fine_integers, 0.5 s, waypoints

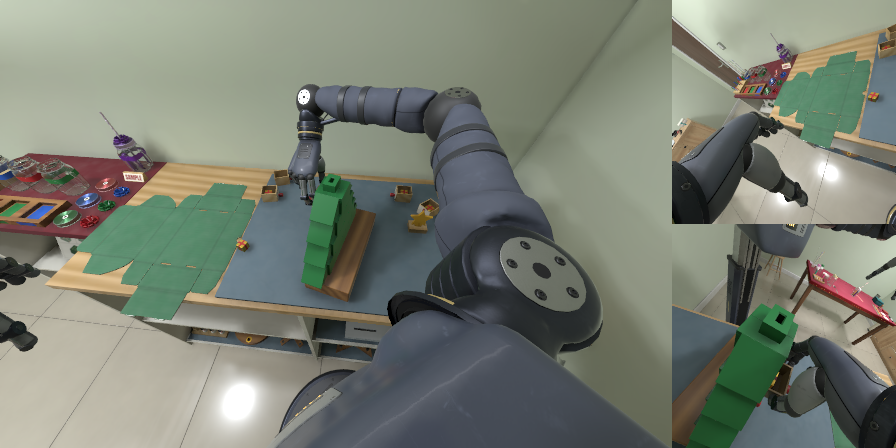R 475 -317 212, -16 -9 -98, -47 88 0, 46, tips 15 15 125, 24 76 126, 6 75 126, -10 43 56, -22 42 51. L 460 180 332, 0 0 -100, -100 0 0, 96, tips 15 12 123, 21 -106 124, 4 -106 125, -13 -107 122, -28 -104 102. Base. Head -42 50. Camera 108 -51 622, 48 -43 -77, -67 -74 0
47471,-31717,21213,7193,-28757,671,4551,1500,1499,12474,2389,7556,12573,622,7543,12572,-1006,4341,5553,-2189,4193,5105,45973,17992,33187,22217,-22193,-3,9600,1505,1198,12309,2108,-10566,12424,399,-10620,12530,-1252,-10689,12154,-2813,-10438,10221,0,0,0,-7303,8713

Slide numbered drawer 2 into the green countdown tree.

47471,-31714,21220,7194,-28753,672,6072,1505,867,12477,2388,8361,12571,623,8392,12584,-1006,4091,5853,-2189,4143,5305,45973,17987,33191,22218,-22196,-1,9600,1506,1198,12309,2108,-10565,12424,399,-10620,12530,-1252,-10689,12154,-2813,-10438,10221,-1,0,3,-7301,8708
